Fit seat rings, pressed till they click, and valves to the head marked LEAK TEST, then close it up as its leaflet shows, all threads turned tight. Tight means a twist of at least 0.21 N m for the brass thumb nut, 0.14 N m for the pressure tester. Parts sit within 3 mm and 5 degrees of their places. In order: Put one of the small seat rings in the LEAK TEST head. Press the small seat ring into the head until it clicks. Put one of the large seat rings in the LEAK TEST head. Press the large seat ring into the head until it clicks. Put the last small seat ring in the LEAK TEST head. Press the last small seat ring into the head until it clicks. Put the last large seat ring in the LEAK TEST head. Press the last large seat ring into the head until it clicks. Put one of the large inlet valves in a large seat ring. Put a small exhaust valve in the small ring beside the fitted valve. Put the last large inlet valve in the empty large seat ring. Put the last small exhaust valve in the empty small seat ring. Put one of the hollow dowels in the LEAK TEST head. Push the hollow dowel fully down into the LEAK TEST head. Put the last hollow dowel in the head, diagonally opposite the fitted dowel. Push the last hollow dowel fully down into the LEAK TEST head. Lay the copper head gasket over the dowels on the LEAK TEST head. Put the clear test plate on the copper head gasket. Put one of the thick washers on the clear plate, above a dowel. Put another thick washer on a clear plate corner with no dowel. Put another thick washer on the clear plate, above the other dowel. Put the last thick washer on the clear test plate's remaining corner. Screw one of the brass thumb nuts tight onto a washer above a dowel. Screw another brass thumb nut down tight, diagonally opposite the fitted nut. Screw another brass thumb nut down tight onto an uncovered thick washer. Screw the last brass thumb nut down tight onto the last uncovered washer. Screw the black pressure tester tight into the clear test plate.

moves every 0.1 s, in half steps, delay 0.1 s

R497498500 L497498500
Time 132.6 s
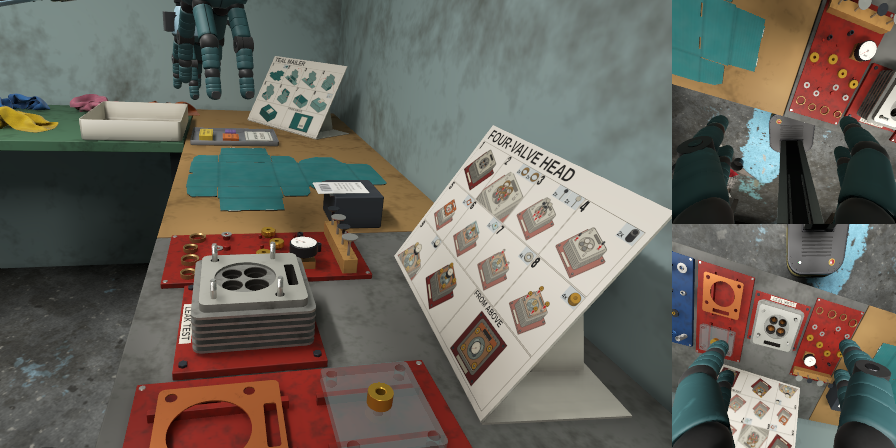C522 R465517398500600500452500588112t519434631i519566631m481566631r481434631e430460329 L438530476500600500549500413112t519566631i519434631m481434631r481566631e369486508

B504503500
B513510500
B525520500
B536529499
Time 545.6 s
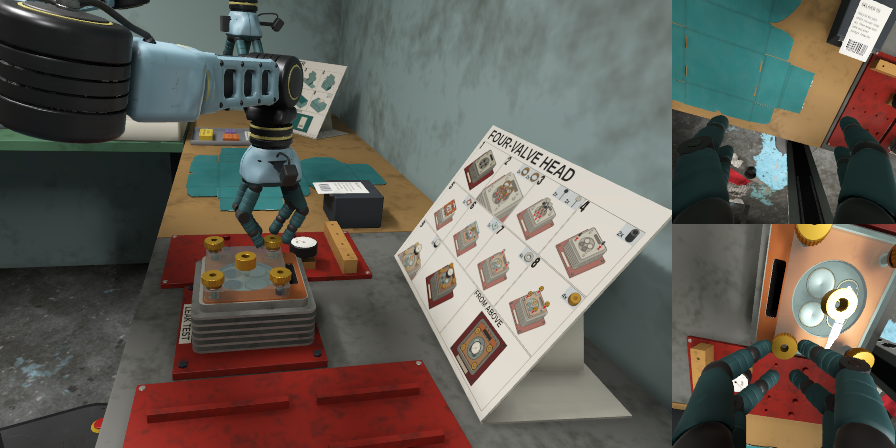C522 R480573415500600500409500458025t519480631i519522631m481512631r481488631e447511346 L451530527500600500548500412112t519566631i519434631m481434631r481566631e379487551

Rm500495500r500505500
Rm500495500
Rm500495500r500505500
Rt500509497i500487496m500490495r500510495
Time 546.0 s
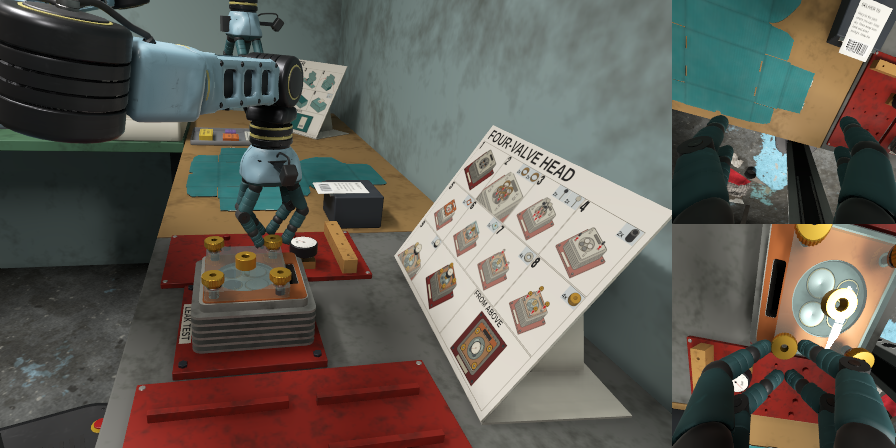C522 R480573415500600500409500458025t519480631i519522631m481507631r481493631e447511346 L451530527500600500548500412112t519566631i519434631m481434631r481566631e379487551

Rt500519492i500472488m500476485r500524485
Rt500521490i500469485m500473481r500527481
R497498500500504500500t500521491i500470485
R499498501500516500500t500523489i500466481m500471478r500529478
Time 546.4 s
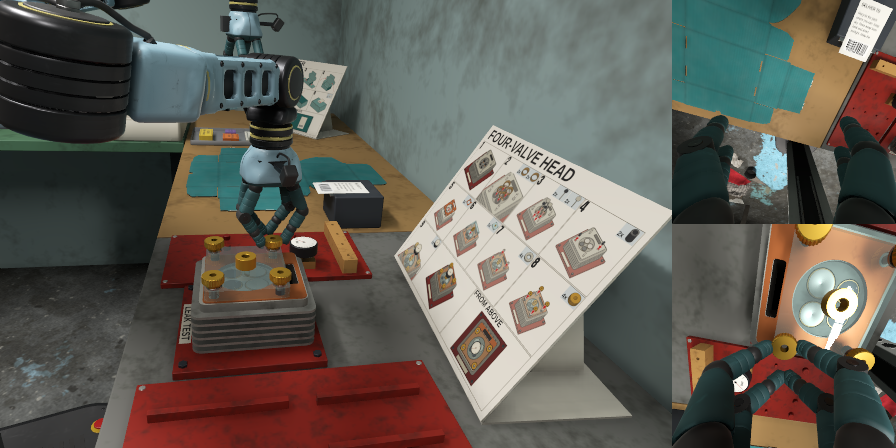C522 R480573415500600500409500459020t519483630i519519631m481505630r481495630e447511346 L451530527500600500548500412112t519566631i519434631m481434631r481566631e379487551

R501498501500532500500t500525488i500463478m500468475r500532475
R504498502500548497500t500526487i500461476m500466473r500534473
R504498502500552497500
R503498503499538499500i500462476
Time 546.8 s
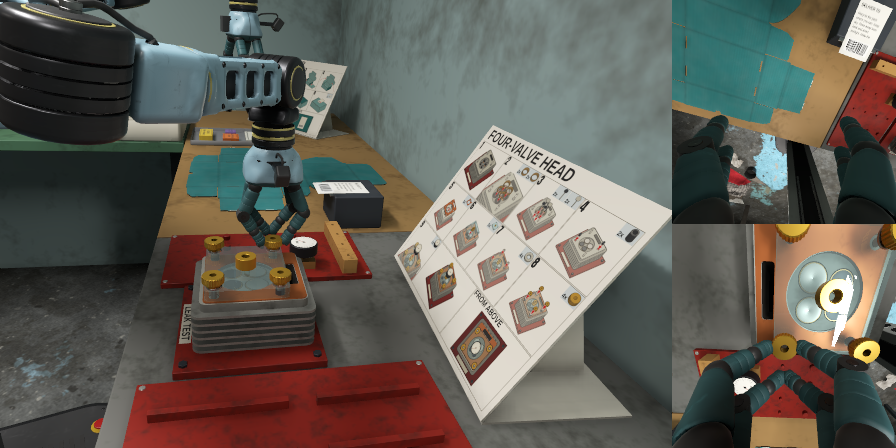C522 R481573415500600500402500480019t519483630i519518631m481505630r481495630e448512346 L451530527500600500548500412112t519566631i519434631m481434631r481566631e379487551

R500498500500518500500
hold
hold
R499498501500512500500
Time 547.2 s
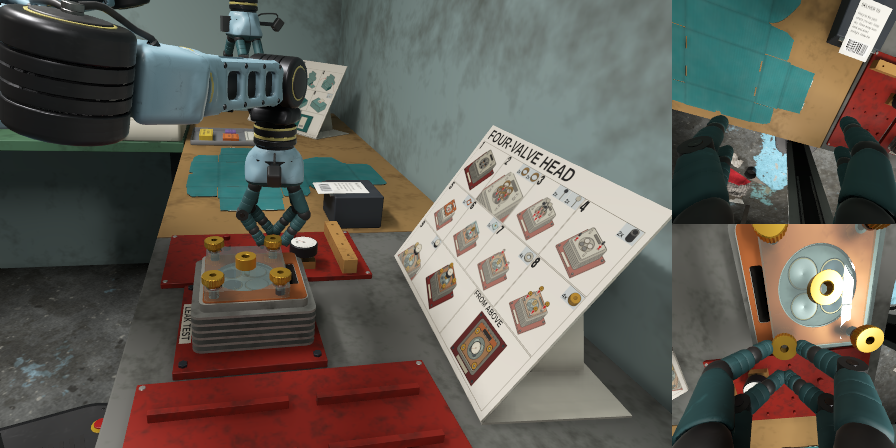C522 R481573415500600500401500488019t519483630i519518630m481505630r481495630e448512347 L451530527500600500548500412112t519566631i519434631m481434631r481566631e379487551

R501498501500526500500
R504498502500546500500
R506498500500558500500
R506498500499548499500
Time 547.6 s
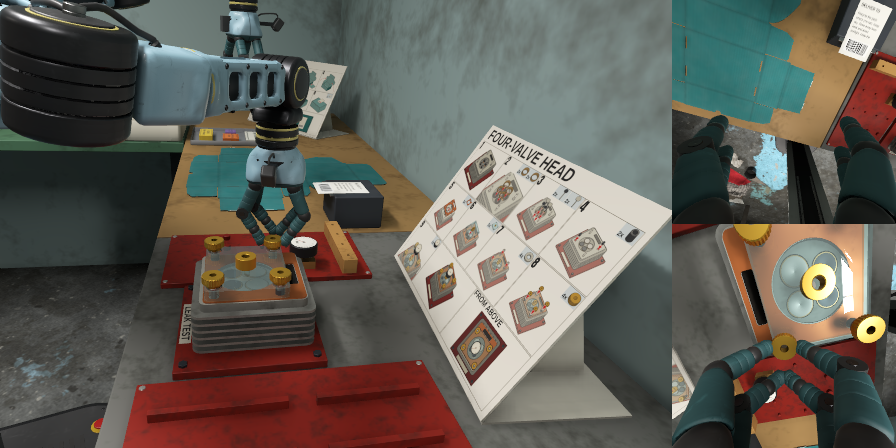C522 R482573415500600500400500510019t519483630i519518630m481505630r481495630e448512347 L451530527500600500548500412112t519566631i519434631m481434631r481566631e379487551

hold
hold
hold
hold
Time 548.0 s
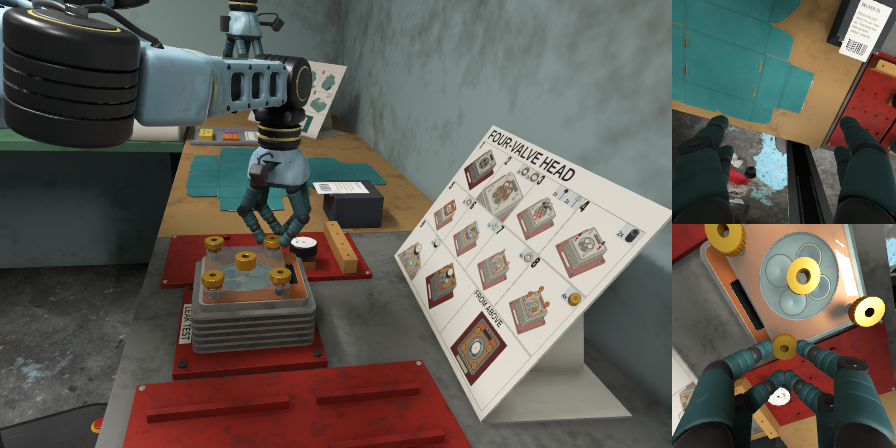C522 R483573415500600500402500522019t519483630i519518630m481505630r481495630e448512347 L451530527500600500548500412112t519566631i519434631m481434631r481566631e379487551

R499496501500512500500
R500496500500526500500
R504498499500546500500
R506498497501558499500
R504496499501546499500
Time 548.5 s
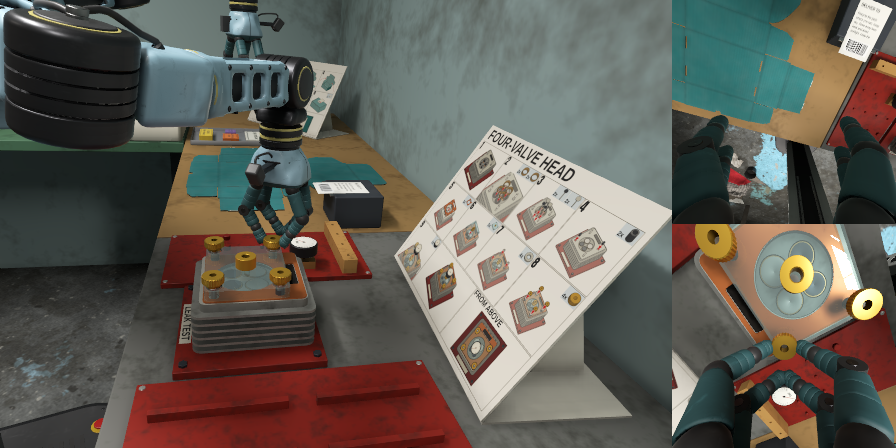C522 R484573415500600500407500538019t519483630i519518630m481505630r481495630e448513347 L451530527500600500548500412112t519566631i519434631m481434631r481566631e379487551

R501496499500526500500
hold
hold
hold
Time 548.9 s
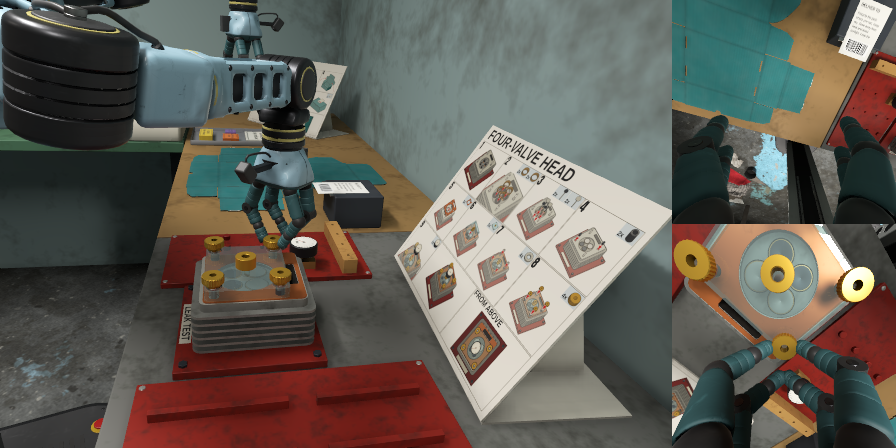C522 R484573415499600500414500552019t519483630i519518630m481505630r481495630e448513347 L451530527500600500548500412112t519566631i519434631m481434631r481566631e379487551

R499498501499512499500
R500498500499526499500
R503498497500538500500
R503496497500544500500
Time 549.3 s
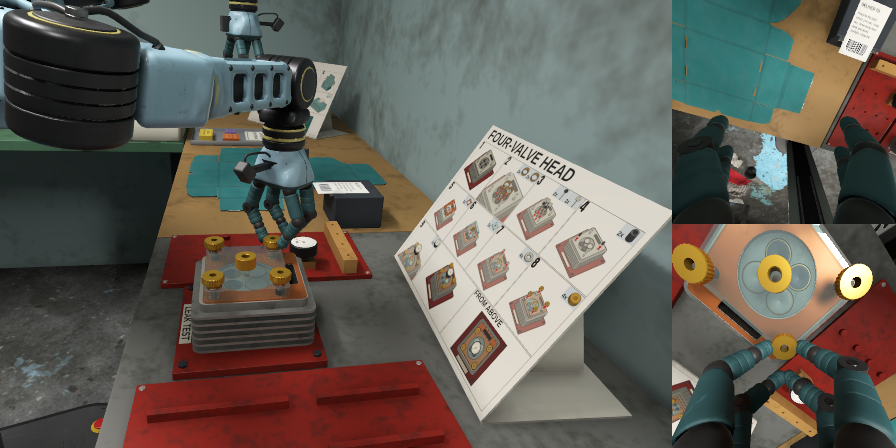C522 R484573415500600500419500559019t519483630i519518630m481505630r481495630e448513347 L451530527500600500548500412112t519566631i519434631m481434631r481566631e379487551

R501496499500532500500
hold
hold
hold
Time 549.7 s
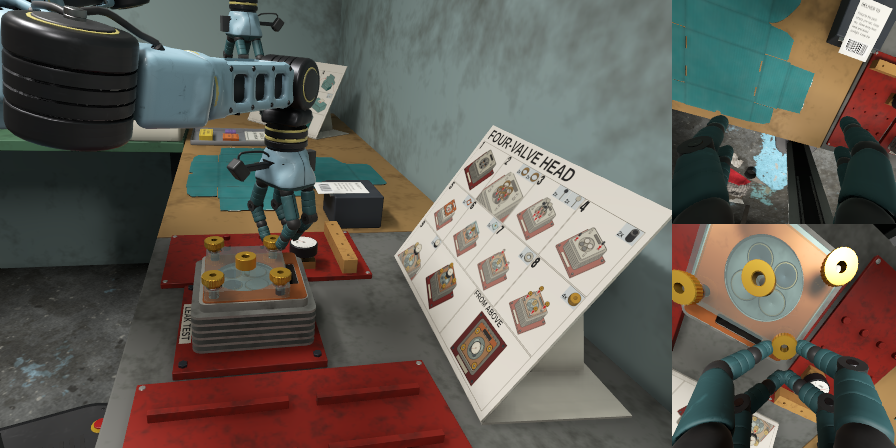C522 R485573414500600500430500571019t518483630i519519630m481505630r481495630e448513347 L451530527500600500548500412112t519566631i519434631m481434631r481566631e379487550

R499498501500510500500
R499498499500518500500
R499498499500522500500
R500498500499520499500
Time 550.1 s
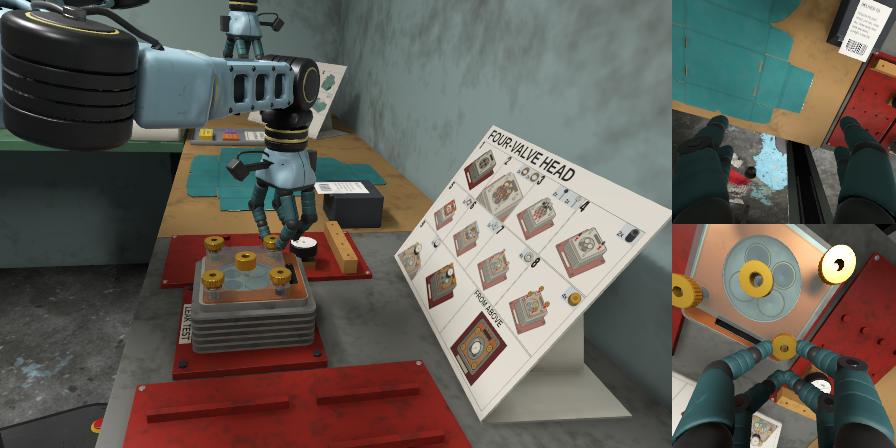C522 R485573414500600500434500575019t518483630i519519630m481505630r481495630e448513347 L451530527500600500548500412112t519566631i519434631m481434631r481566631e379487551

hold
R499496501
R499496501500504500500
hold
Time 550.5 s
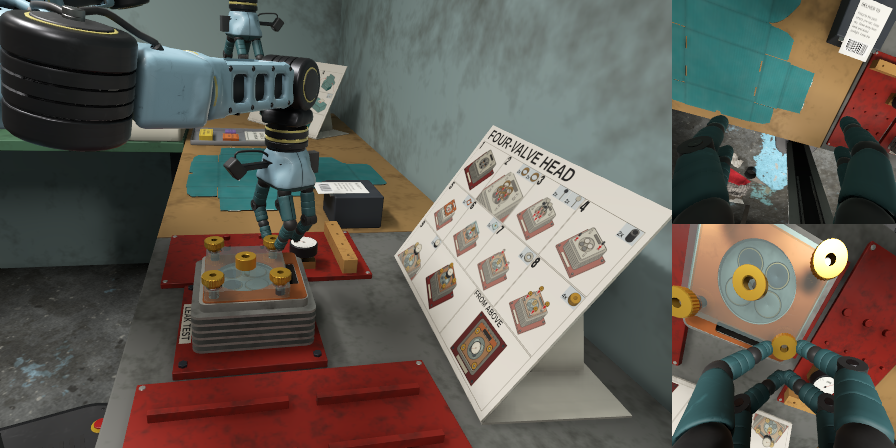C522 R485573414500600500439500579020t518483630i519519630m481505630r481495630e448513347 L451530527500600500548500412112t519566631i519434631m481434631r481566631e379487550

hold
R500498500500512500500
R499498499500520500500
R500498497500530500500
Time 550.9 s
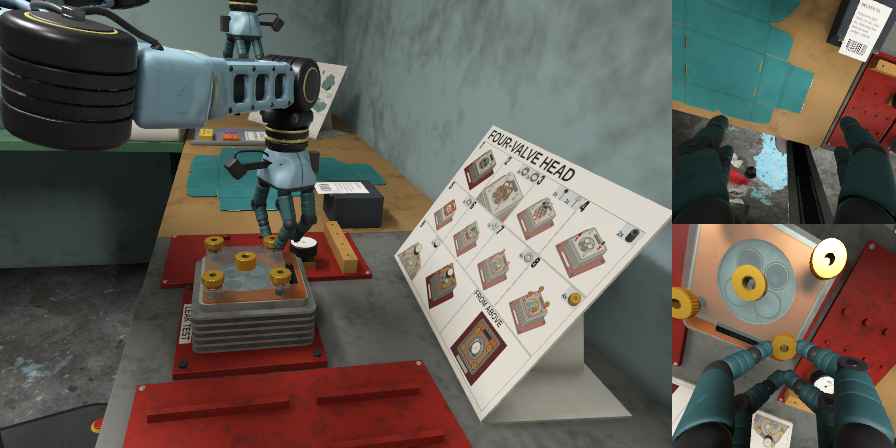C522 R485573413500600500441500581020t518483630i519519631m481505630r481495630e448513347 L451530527500600500548500412112t519566631i519434631m481434631r481566631e379487550

R500496497499532499500
R500496497499526499500
hold
hold
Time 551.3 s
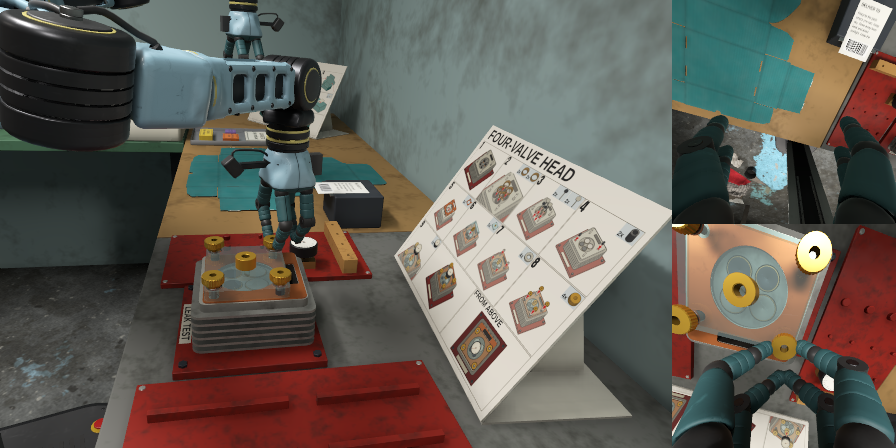C522 R486573413500600500454500589020t518483630i519519631m481505630r481495630e448513347 L451530527500600500548500412112t519566631i519434631m481434631r481566631e379487551

R499498501
hold
Rt501520491i499469484m500473481r500527481
Rt500507498i500489496m500490495r500510495
Rt500499500i500501500m500501500r500499500
Rt500497500i500503500m500503500r500497500
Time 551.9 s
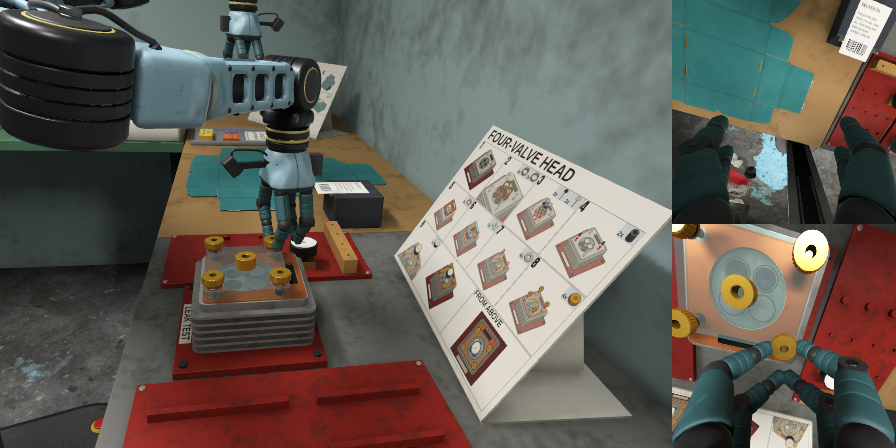C522 R486573413500600500455500589022t517481631i519520631m481506630r481494630e448513347 L451530527500600500548500412112t519566631i519434631m481434631r481566631e379487550

Rt500495500i500505500m500505500r500495500
Rt501493500i500507500m500515500r500486500
Rt501493500r500486500
Rt501499500i500501500
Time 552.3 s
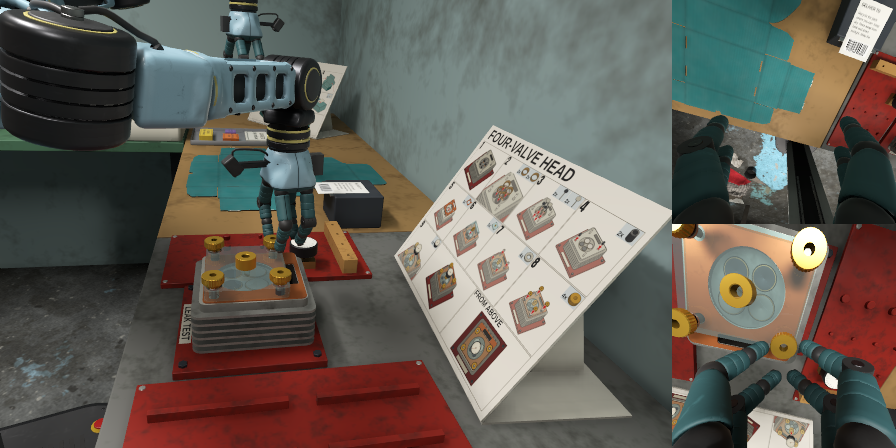C522 R486573413500600499456501590035t518474631i519526631m481517631r481484630e448513347 L451530527500600500548500412112t519566631i519434631m481434631r481566631e379487551

R497498500t500503500i500497500m500506500r500493500
hold
hold
hold
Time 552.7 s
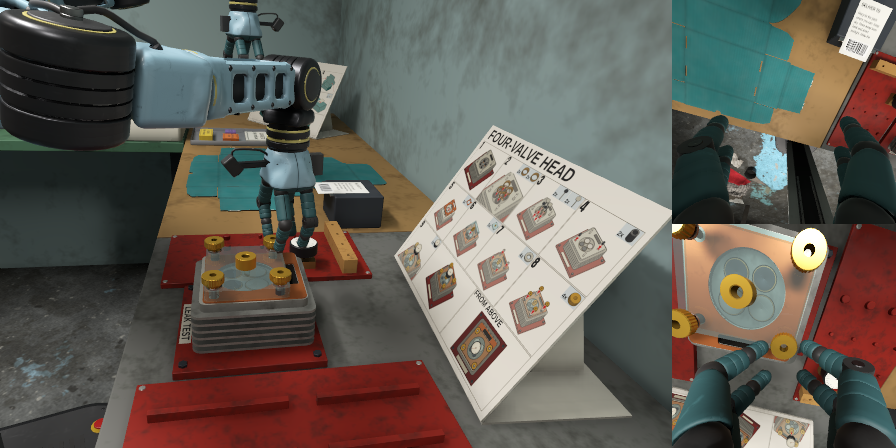C522 R486573413500600499456501590030t518477631i519523631m481522631r481477630e448513347 L451530527500600500548500412112t519566631i519434631m481434631r481566631e379487551

R499480501t500493500i500506500m500508500r500493500
R498462504500494500500t500489500i500511500m500512500r500489500
R502458520500472500500e514494514
R503470538500442500500e525498529
R509490561500412500500
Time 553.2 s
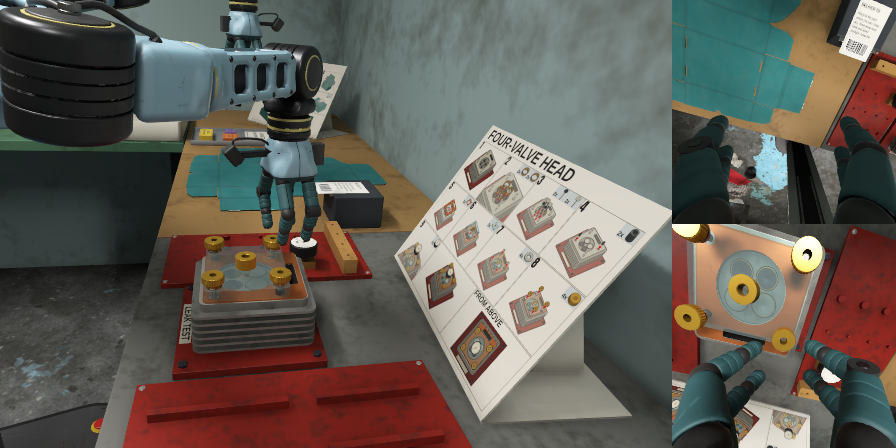C522 R486568414500600500449500586048t518467631i519532631m481532631r481468631e450512349 L451530527500600500548500412112t519566631i519434631m481434631r481566631e379487551

R512508577500390500500
R514526587500376500500
R514538589500372500500
R514548587501374499500
